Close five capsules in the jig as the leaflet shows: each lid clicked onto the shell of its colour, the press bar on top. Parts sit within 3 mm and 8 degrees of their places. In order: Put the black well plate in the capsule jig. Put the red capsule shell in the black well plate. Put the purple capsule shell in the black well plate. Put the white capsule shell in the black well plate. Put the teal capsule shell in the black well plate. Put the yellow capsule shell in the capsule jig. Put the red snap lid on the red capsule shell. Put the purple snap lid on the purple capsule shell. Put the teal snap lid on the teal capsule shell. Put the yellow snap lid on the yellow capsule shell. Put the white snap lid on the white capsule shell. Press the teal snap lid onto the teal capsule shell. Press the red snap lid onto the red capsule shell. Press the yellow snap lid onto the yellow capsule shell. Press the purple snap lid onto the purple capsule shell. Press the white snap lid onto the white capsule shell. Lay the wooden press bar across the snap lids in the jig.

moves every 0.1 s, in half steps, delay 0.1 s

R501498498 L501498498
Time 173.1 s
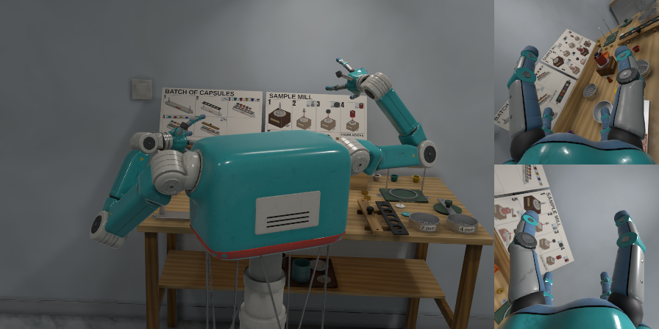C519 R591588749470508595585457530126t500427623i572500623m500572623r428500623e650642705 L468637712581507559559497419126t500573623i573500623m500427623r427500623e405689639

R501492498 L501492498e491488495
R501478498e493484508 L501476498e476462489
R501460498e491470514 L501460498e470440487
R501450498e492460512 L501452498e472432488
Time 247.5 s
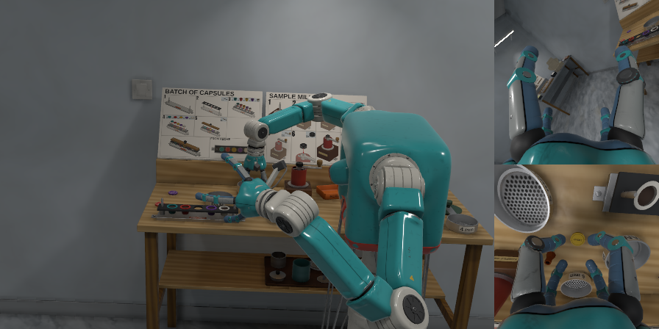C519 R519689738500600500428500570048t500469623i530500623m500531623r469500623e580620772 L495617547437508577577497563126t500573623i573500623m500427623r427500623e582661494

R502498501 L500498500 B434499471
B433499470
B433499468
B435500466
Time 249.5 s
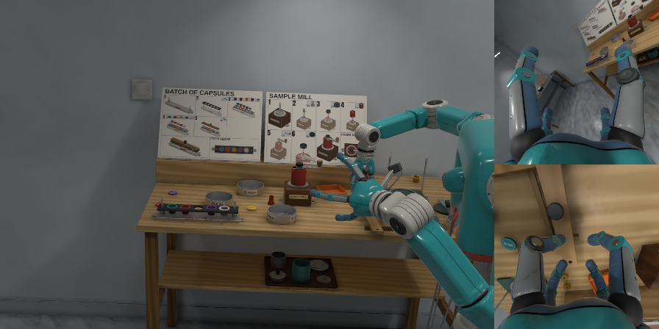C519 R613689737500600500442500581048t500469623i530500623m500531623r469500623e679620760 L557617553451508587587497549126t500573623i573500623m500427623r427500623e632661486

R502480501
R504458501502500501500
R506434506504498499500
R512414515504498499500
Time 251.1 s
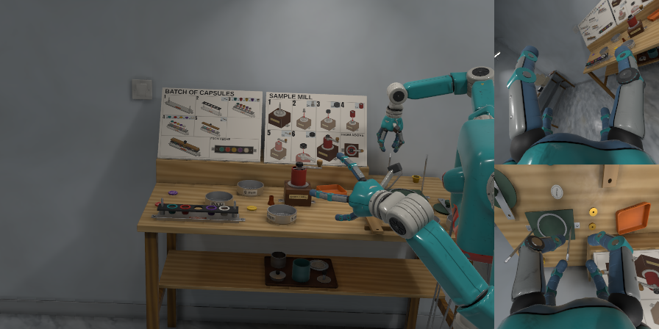C519 R646656776501599512437491577048t500469623i530500623m500531623r469500623e714588753 L557617553452507587587497549126t500573623i573500623m500427623r427500623e632661486

R567500581504498499500
R568500579506498500500e519490488
R568500579506498500500
R565500580506498500500
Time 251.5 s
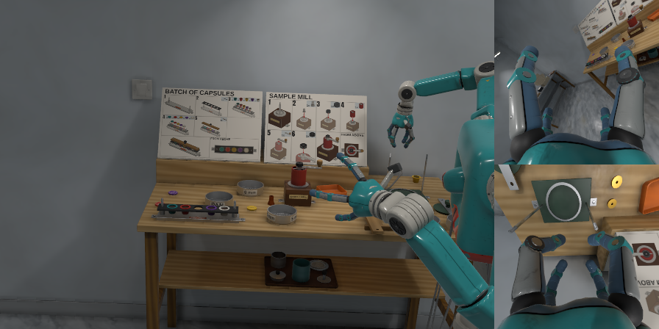C519 R662656794501599515435489575048t500469623i530500623m500531623r469500623e719583749 L557617553451508587587497549126t500573623i573500623m500427623r427500623e632661486

R567504581507498498500
R566508578506496500500
R565522576504496499500
R560540570504498499500
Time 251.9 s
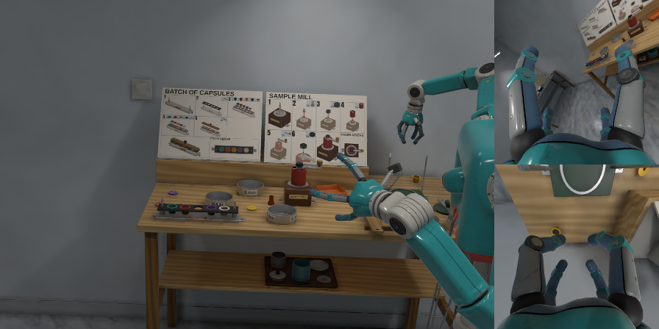C519 R677657812500598520434485573048t500469623i530500623m500531623r469500623e720583749 L557617553451508587587497549126t500573623i573500623m500427623r427500623e632661486

R552560563506498500500
R542576551506498500500
R532590537504498499500
R523594525504498499500
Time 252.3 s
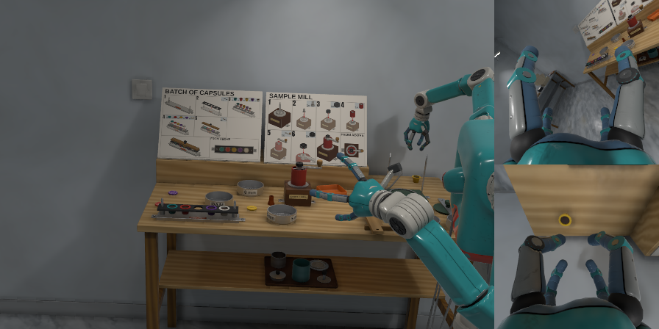C519 R688670826500597523432483571048t500469623i530500623m500531623r469500623e716591753 L557617553451508587587497549126t500573623i573500623m500427623r427500623e632661486

R516594514504498499500
R511588506504500499500
R506566502504500499500
R502542501
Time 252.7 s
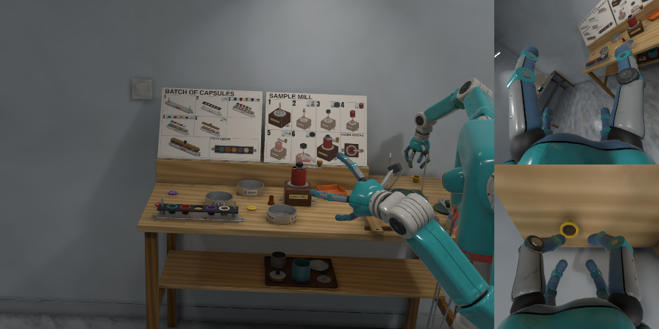C519 R692691830501596526431481570048t500469623i530500623m500531623r469500623e710602758 L557617553451508587587497549126t500573623i573500623m500427623r427500623e632661486

R500518500502500501500
hold
R501498498
hold
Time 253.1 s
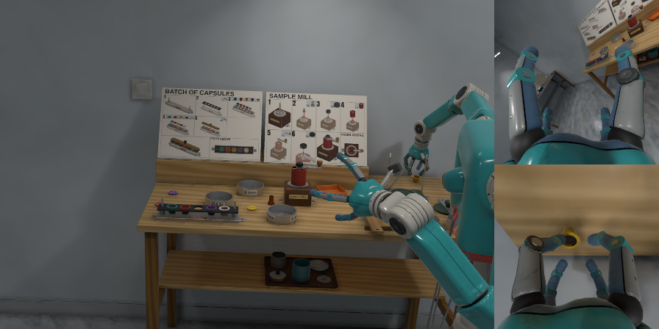C519 R692697830501596528431480569048t500469623i530500623m500531623r469500623e709605759 L557617553451508587587497549126t500573623i573500623m500427623r427500623e632661486

hold
hold
R511506500
R519514500
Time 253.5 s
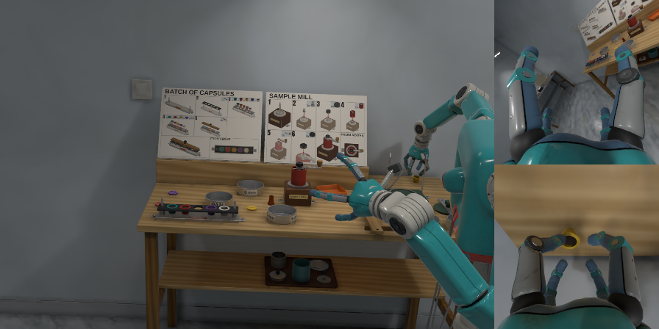C519 R692697830501596528431480569048t500469623i530500623m500531623r469500623e709605759 L557617553451508587587497549126t500573623i573500623m500427623r427500623e632661486

R517524500
R513530500t500505500i497500500m500496500r504500500
R506526500i491500500r510500500
R503518499t500505500m500495500r504500500
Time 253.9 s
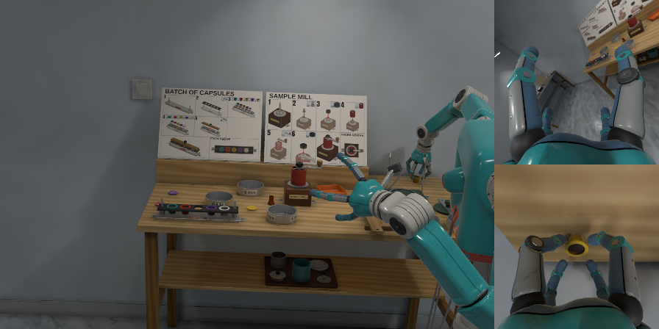C519 R695702830501596528431480569046t500470623i530500623m500530623r470500623e709608760 L557617553451508587587497549126t500573623i573500623m500427623r427500623e632661486

R501510498t500505500i496500500m500495500r505500500
R500502500t500505500i497500500m500495500r504500500
R500500500m500495500
Rt500503499i495500499m500496499r504500499
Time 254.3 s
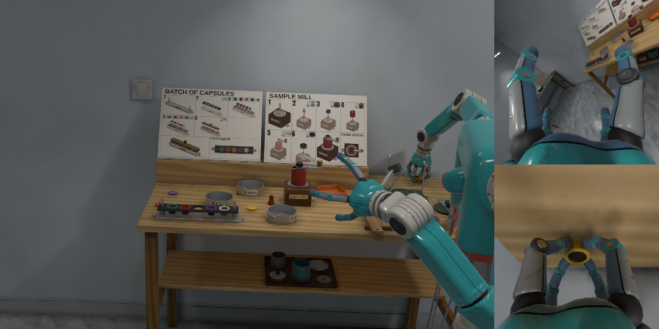C519 R696705830501596528431480569034t500477623i523500623m500524623r476500623e708610760 L557617553451508587587497549126t500573623i573500623m500427623r427500623e632661486

Rt500507497i489500496m500491496r509500496
R500494500t500507497i489500496m500491496r510500496
R500478500t500504498i494500498m500495498r505500498
R500456500t500503499m500497500r504500499
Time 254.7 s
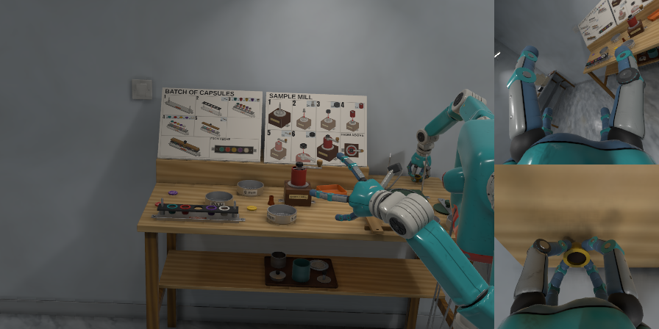C519 R696705830501596528431480569025t500481622i519500622m500519621r481500622e708610760 L557617553451508587587497549126t500573623i573500623m500427623r427500623e632661486

R498428499497500501500t500502499i496500499m500498500
R495406496496498501500r503500499
R489396490494498500500t500502500i496500499
R481394483494500500500m500498499
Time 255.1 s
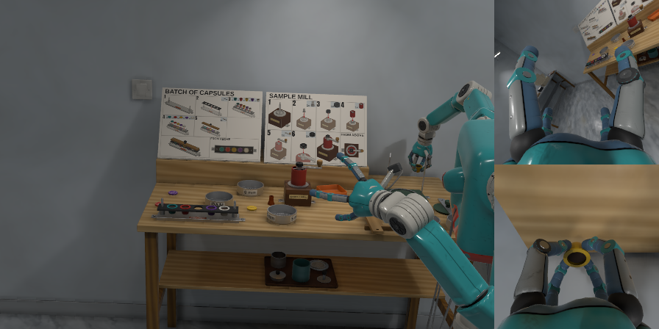C519 R695691830500596526430481569026t500481622i519500622m500520622r480500622e712601758 L557617553451508587587497549126t500573623i573500623m500427623r427500623e632661486

R468406470494500500500r503500499
R456424455492500499500t500501500i497500499m500499500r502500500
R443450438492500499500i498500499m500500501r501500500
R437474425492500499500t500500499i499500499m500501500r501500500
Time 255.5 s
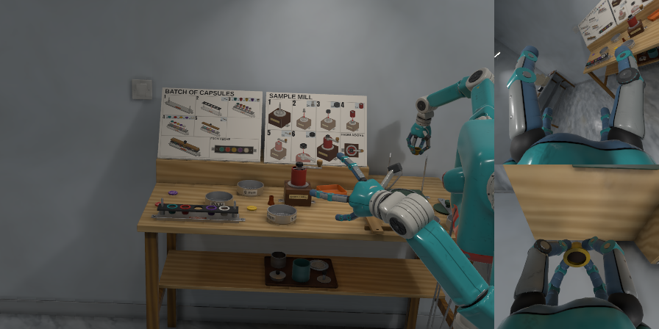C519 R688671823500598521431485570026t500480623i519500623m500520622r480500622e716589753 L557617553451508587587497549126t500573623i573500623m500427623r427500623e632661486

R443488414492500499500i499500500r500500499e518482485
R450490406491500501500r499500500
R456488402491500501500i499500500m500501500
R463488400492500499500t500502499i496500498m500497499r504500499
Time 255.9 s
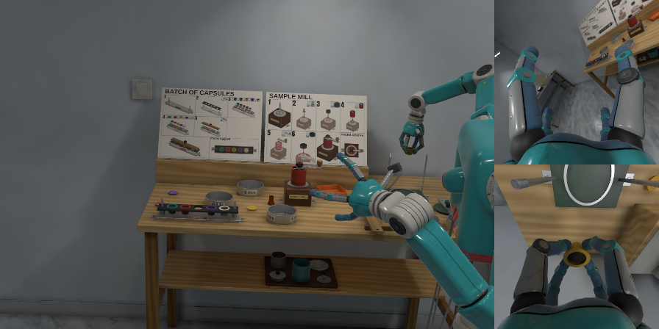C519 R675668804500599515431489571028t500480622i520500623m500521622r479500622e720584749 L557617553451508587587497549126t500573623i573500623m500427623r427500623e632661486

R466490397492500499500t500504499i494500497m500494498r506500498
R471490396491500501500t500505498i493500497m500493497r507500497
R473492397491500501500m500494498
R473496397491500501500t500503499i495500498m500496499
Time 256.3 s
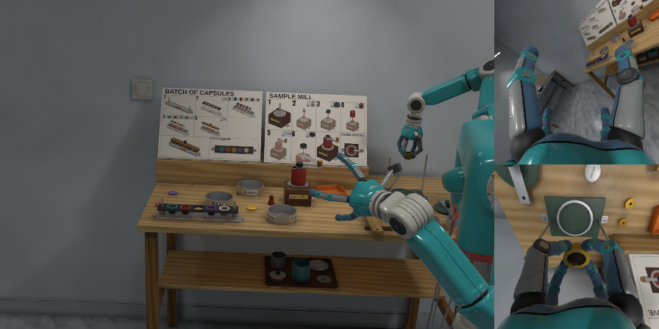C519 R667666781500600510431493572025t500481622i519500622m500520622r480500622e722579746 L557617553451508587587497549126t500573623i573500623m500427623r427500623e632661486

R472508399492500499500m500497499r504500498
R473522403492500499500t500502499i497500499m500498499r503500499
R478544418491500501500t500501500m500499500r502500500
R485558440493500502500
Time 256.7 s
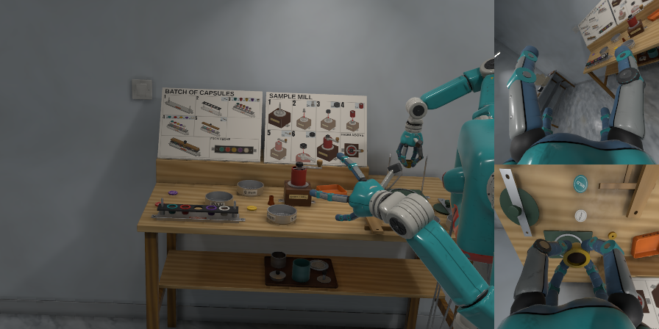C519 R660669759500600504431497572025t500481622i519500622m500520622r480500622e721579746 L557617553451508587587497549126t500573623i573500623m500427623r427500623e632661486

R491554465496500501500r503500499
R496540486i498500500
R499522496i499500500m500499499r502500499
Rt500501500i500499500m500501500r501500500
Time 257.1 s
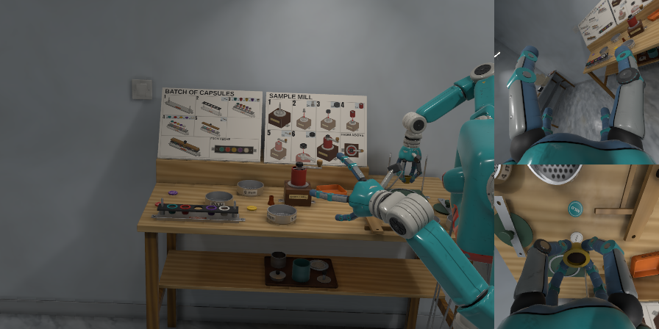C519 R658680750500600501431499572026t500481623i519500622m500520622r480500622e716586751 L557617553451508587587497549126t500573623i573500623m500427623r427500623e632661486

Rt500500499r500499500
Rt500499500r499500500
Ri501500500
Rt500501500i498500499m500498500r502500499 B500500508
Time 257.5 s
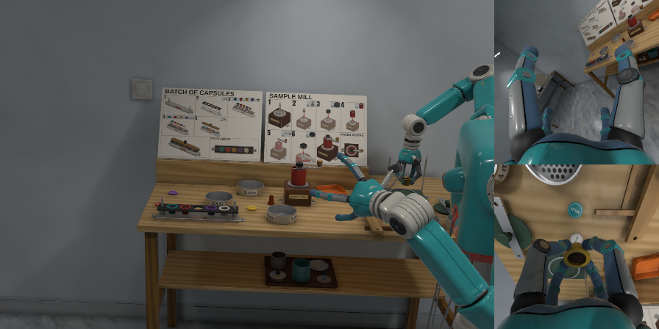C519 R658681750500600501431499572028t500480622i520500623m500521622r479500623e716586752 L557617553451508587587497549126t500573623i573500623m500427623r427500623e632661486

Rt500503499i496500498m500497499r504500498 B500500522
Rr504500499 L503498499 B500500539
R498498499498498499500i496500499m500497499 L503498497 B500501552
B500502561
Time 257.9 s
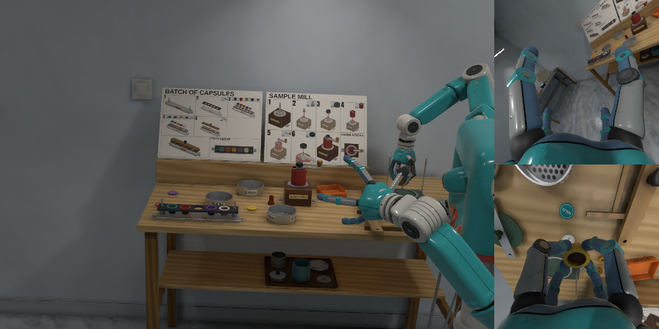C519 R650681749500600501427499568026t500481622i519500622m500520622r480500622e708586754 L561617546446508584584497554126t500573623i573500623m500427623r427500623e640661484

R498498499500500500500 B500503569
Ri497500499 B501504570
Rt500501500i498500500m500499500 L501498498 B501506568
Ri499500500r501500500 B501507562
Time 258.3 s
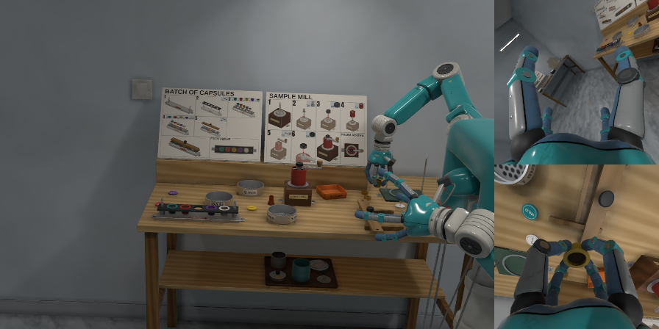C519 R625681741500600500415500553026t500481622i519500622m500520622r480500622e681587758 L576616526432508573573497569126t500573623i573500623m500427623r427500623e666661479

Rt500500501m500501500 B501508551
Ri499500500r501500500 L499498502 B500510534
Rr500500499 B500511518
R504498501i500500499r500500499 B502512506
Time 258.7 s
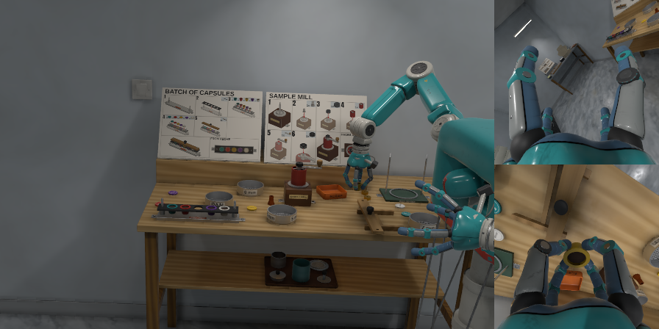C519 R606681732500600500408500539027t500480623i519500623m500521622r480500623e660587757 L589617512422508562562497579126t500573623i573500623m500427623r427500623e685661480

Rt500500499i500500499m500501500r499500500 L499496502 B508512499
R504496501 B515512494
B523512483
Rr501500500 B531511475
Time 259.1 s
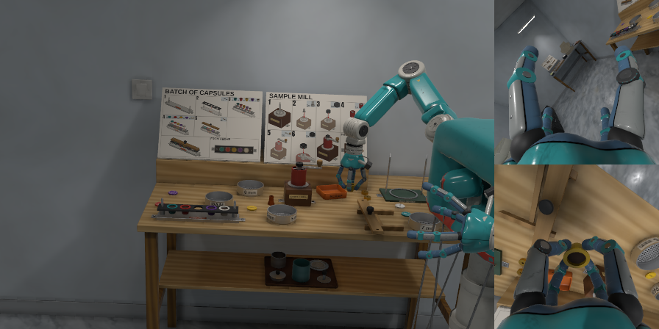C519 R599681729500600500407500536028t500480623i520500622m500522622r479500623e651586755 L591616508419507559558497581126t500573623i573500623m500427623r427500623e687661479

R497500501t500502499i496500499m500496499r505500499 B538510470
B544508466
Rm500496499 B550507462
Rt500502500 L499498502 B556505459
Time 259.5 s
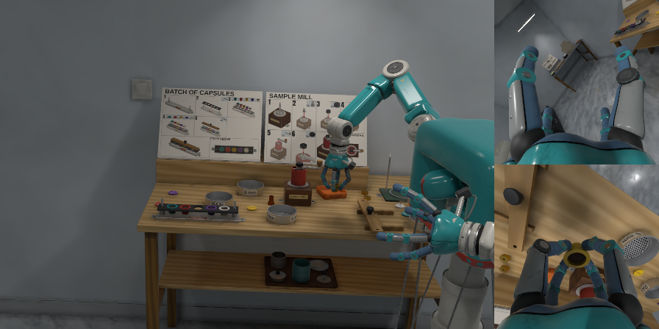C519 R584681727500600500407500536026t500481622i519500622m500521622r480500623e636586753 L574617506420508559559497581126t500573623i573500623m500427623r427500623e670661477

B561503457
B564502459
R499498502t500501500i498500500m500499500r502500499 B568501462
Ri499500500r501500499 B570500464
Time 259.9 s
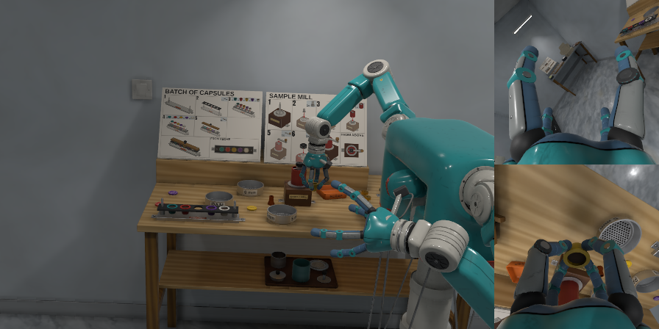C519 R564681728500600500409500541026t500481623i519500622m500520622r480500623e618586751 L542617508423508563563497577126t500573623i573500623m500427623r427500623e637661473

Rt500500499m500500501 B571498466
Ri499500500 B570497468
Rt500499500r500500501 B570496473
B569495478
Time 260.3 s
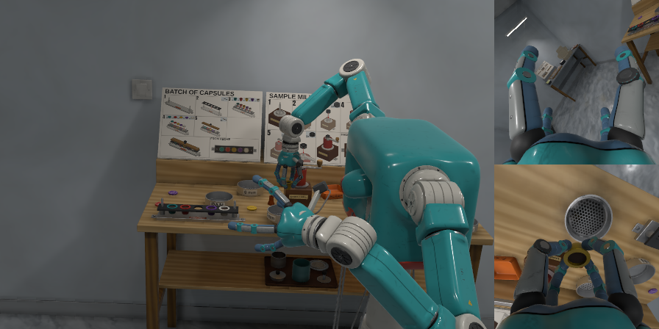C519 R542681731500600500412500548027t500481622i519500623m500521623r480500622e597586750 L504617513428508569569497573126t500573623i573500623m500427623r427500623e597661472

Ri500500499m500500499 B566495482
R500498500 L504498499 B563495486
R501498498r500500499 B560495491
B555495496
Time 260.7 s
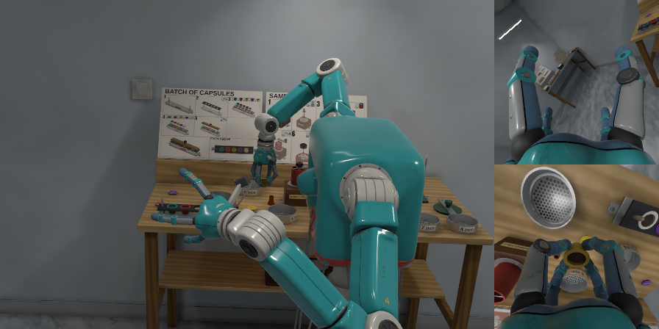C519 R521681735500600500416500554028t500480623i519500622m500521623r479500624e578586750 L468617520433508573573497568126t500573623i573500623m500427623r427500623e558661472

Ri501500500m500501500 L502496501 B549495499
Ri499500500m500499500r501500499 B544494501
Rt500499501i501500501m500500501r500500501 B538494506
Ri501500501r500500501 B530494512
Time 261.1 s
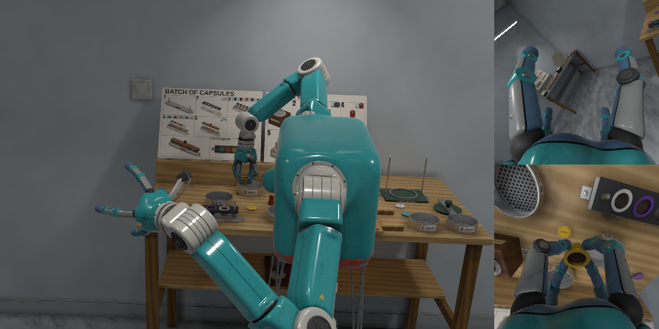C519 R505681739500600500419500558028t500480623i520500622m500522623r479500623e563586751 L441617527437508577577497564126t500573623i573500623m500427623r427500623e528661475

Rt500499500 B523494515
B515494516
B508494516
hold
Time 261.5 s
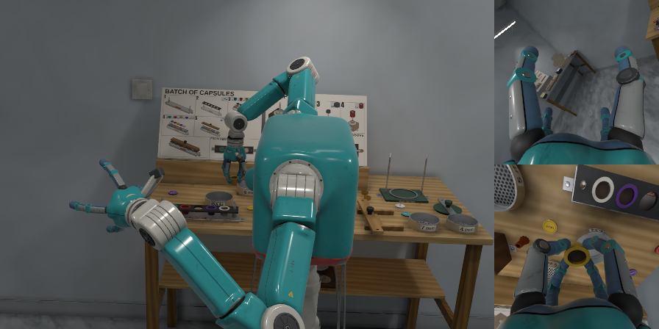C519 R496681740500600500419500559029t500479623i521500623m500522623r479500624e553586752 L430617529437508577577497563126t500573623i573500623m500427623r427500623e517661476

hold
hold
hold
hold
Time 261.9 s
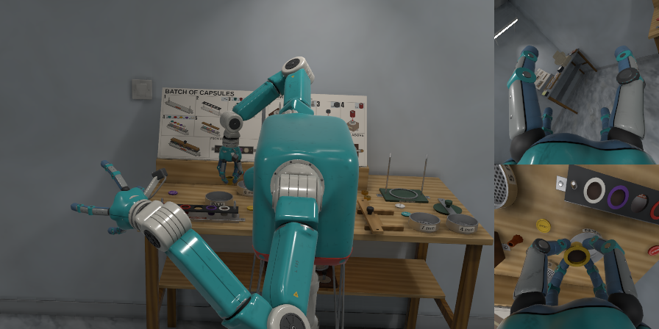C519 R493681739500600500418500557029t500479623i521500623m500522624r479500624e549586752 L432617527435508576576497565126t500573623i573500623m500427623r427500623e519661476

B500500500
hold
hold
R499498497
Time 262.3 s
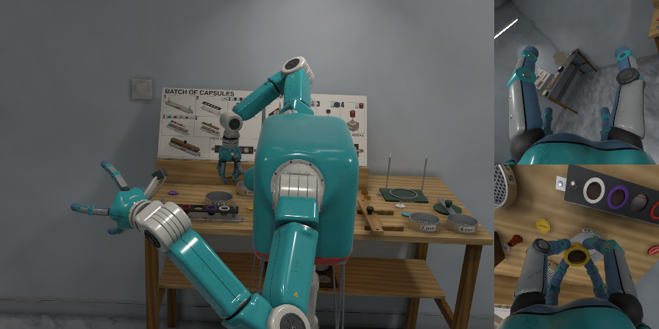C519 R492681739500600500418500557029t500479623i521500623m500522624r479500624e549586752 L432617527435508576576497565126t500573623i573500623m500427623r427500623e519661476

R491502490500502500500
R479506480500504500500
R461514467500508500500
R446518455500512500500
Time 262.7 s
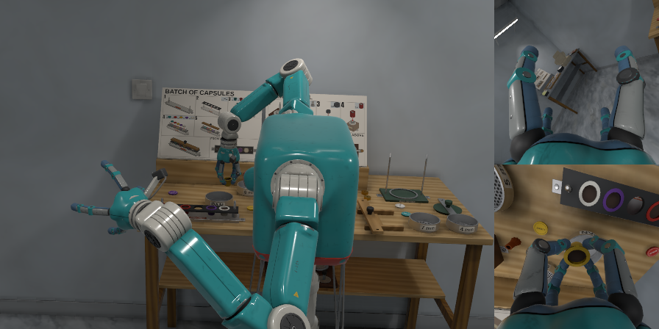C519 R489683736500600500419500559029t500479623i521500623m500522624r479500624e545592755 L432617527435508576576497565126t500573623i573500623m500427623r427500623e519661476

R438522446500514500500
R435522443500516500500
R438522446500514500500
R444518453499512502500
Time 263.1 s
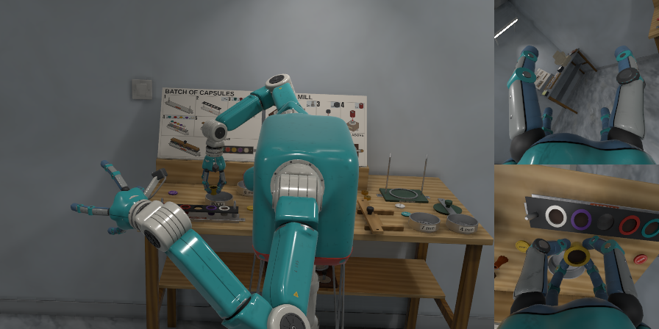C519 R477688726501600500425501566029t500479623i521500623m500522624r479500624e533605758 L432617527435508576576497565126t500573623i573500623m500427623r427500623e519661476

R461514465499508502500
R476508477502506501500
R489502488
R497498497
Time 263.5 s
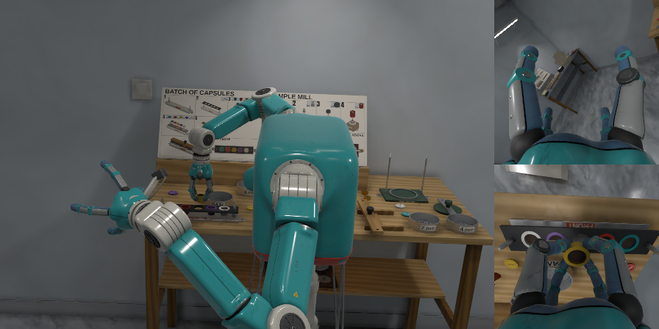C519 R467691718500600500430500571029t500479623i521500623m500522624r479500624e523615757 L432617527435508576576497565126t500573623i573500623m500427623r427500623e519661476

hold
hold
R499514504
R495528507
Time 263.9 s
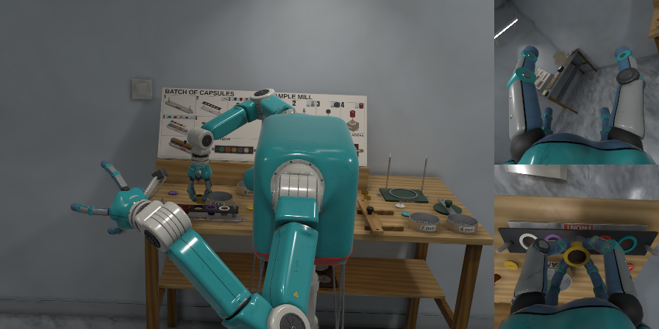C519 R467691718500600500430500572029t500479623i521500623m500522624r479500624e522616757 L432617527435508576576497565126t500573623i573500623m500427623r427500623e519661476

R496528505
R499522502t500496500i504500500m500504500r496500500
R500512500t500490500i510500500m500509500r490500500
Rt500491500
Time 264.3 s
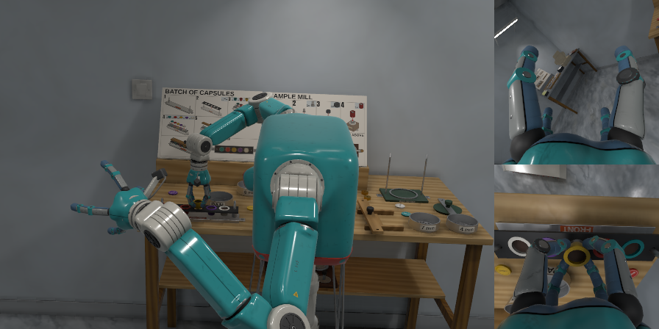C519 R466698719500600500430500571031t500478623i521500623m500522624r478500624e521619757 L432617527435508576576497565126t500573623i573500623m500427623r427500623e519661476

hold
hold
hold
R502494501t500501500i499500500m500500499r501500500
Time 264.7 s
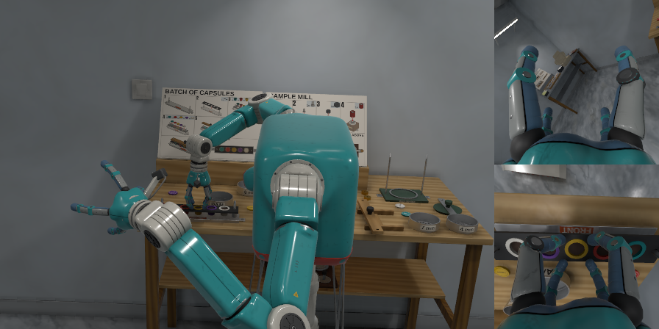C519 R466698719500600500430500571047t500469623i530500623m500530624r469500624e521619757 L432617527435508576576497565126t500573623i573500623m500427623r427500623e519661476

R500480500i499500500m500499500
R497466503
R477468517
R455478533
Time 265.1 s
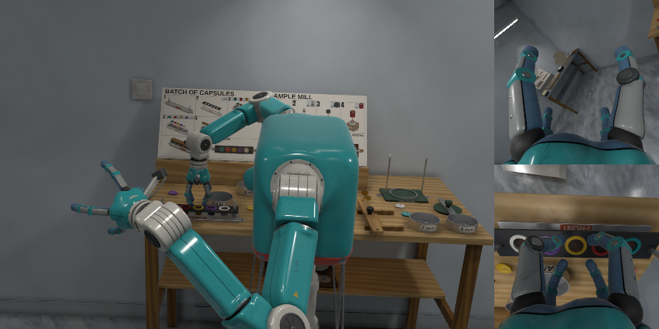C519 R465695719500600500430500572046t500470623i530500623m500530623r470500624e521617757 L432617527435508576576497565126t500573623i573500623m500427623r427500623e519661476

R431496546
R417510556
R412516558
R411520560499500502500
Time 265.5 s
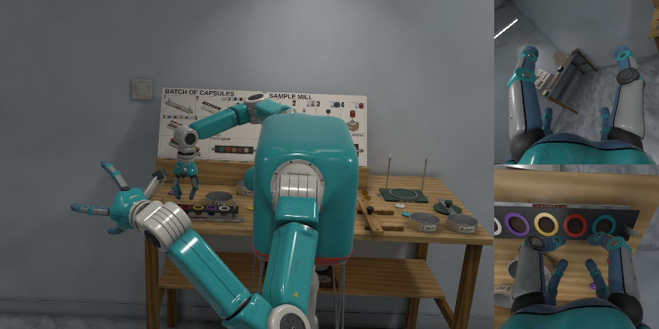C519 R451693729500600500430500572046t500470623i530500623m500529624r470500624e515621755 L432617527435508576576497565126t500573623i573500623m500427623r427500623e519661476

R416522557e440528471
R424522552
R442516539
R462512525
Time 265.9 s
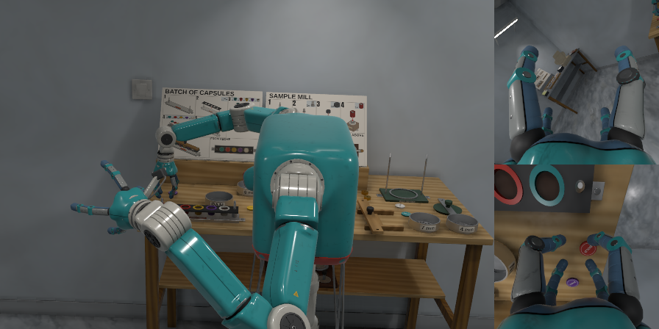C519 R433698741500600499430500572046t500470623i530500623m500529624r470500624e502627748 L432617527435508576576497565126t500573623i573500623m500427623r427500623e519661476

R481504512
hold
hold
R502496501500500500500
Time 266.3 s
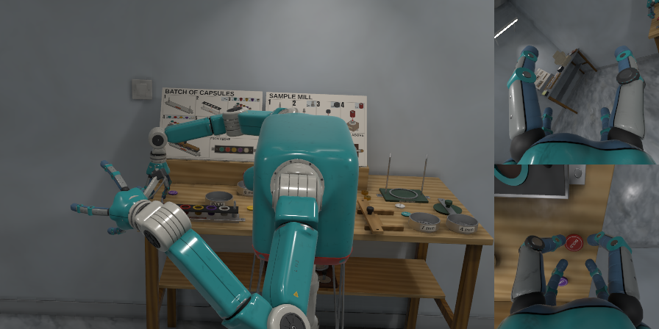C519 R427700745500600500430500572046t500470623i530500623m500529624r470500624e497630745 L432617527435508576576497565126t500573623i573500623m500427623r427500623e519661476

hold
hold
R504510501
R507524505
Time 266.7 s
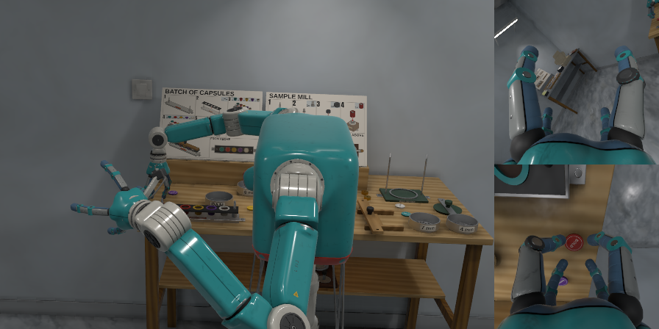C519 R427700745500600500430500572046t500470623i530500623m500529624r470500624e497630745 L432617527435508576576497565126t500573623i573500623m500427623r427500623e519661476

R507536505
R505540504
R504532501
R504520501t500504500i496500500m500495500r505500500
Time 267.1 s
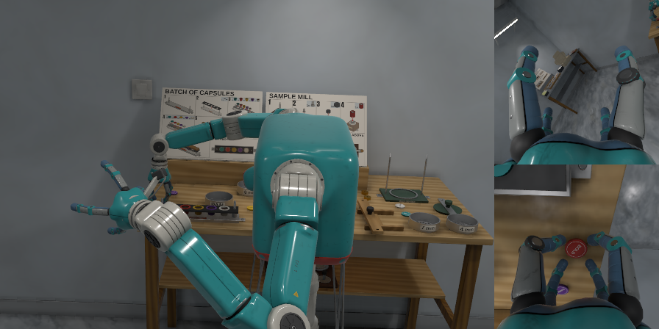C519 R428707746500600500430500571046t500470623i530500623m500529624r470500624e497633744 L432617527435508576576497565126t500573623i573500623m500427623r427500623e519661476

R502508501i495500500m500494500r506500500
R501510498t500505500i495500500
R501508498t500504500i495500500m500494500r505500500
Rt500504500i495500500m500494500r505500500
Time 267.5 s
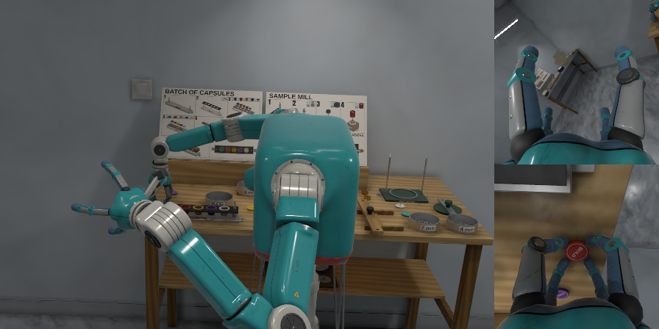C519 R429709747499600501430499572038t500474623i526500623m500526623r474500623e497634744 L432617526435507576576497565126t500573623i573500623m500427623r427500623e519661476

R501506496t500504500i495500500r505500500
R502504494t500499500i499500500m500499500r502500500
R502502494t500503499i494500498m500494498r505500498
R501498496t500505498i492500497m500492497r507500497
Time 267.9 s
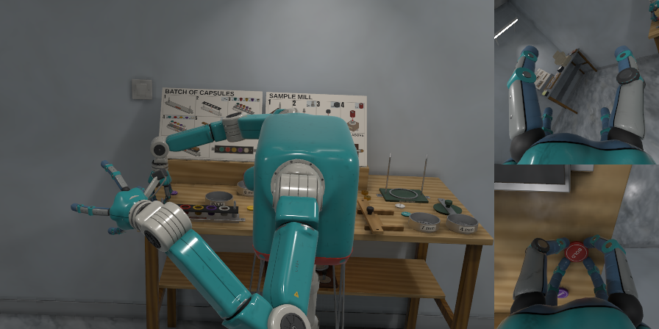C519 R429709747499600501430499572034t500476623i523500624m500524624r476500624e497634744 L432617527435507576576497565126t500573623i573500623m500427623r427500623e519661476

R504484495
R509468493
R522454480i493500497
R536450464
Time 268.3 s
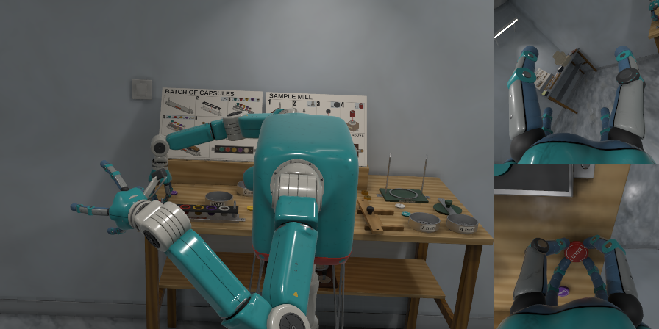C519 R429706746500600500430500571033t500477623i523500624m500523623r477500623e499633745 L432617527435508576576497565126t500573623i573500623m500427623r427500623e519661476

R549452451
R558458444e538462526
R562464439501500498500
R562468437
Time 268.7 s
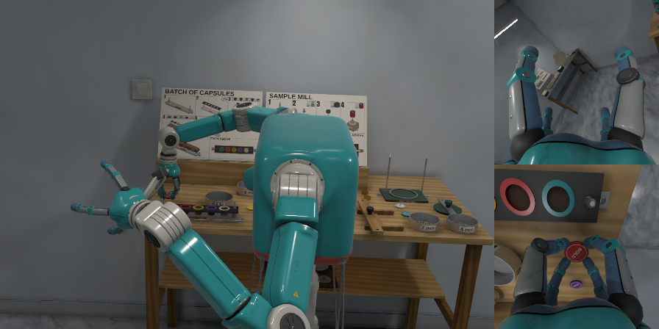C519 R439697735499600500430500571033t500477623i522500623m500523623r477500623e507625751 L432617527435508576576497565126t500573623i573500623m500427623r427500623e519661476

R559476442
R552484448
R537494462
R523504478
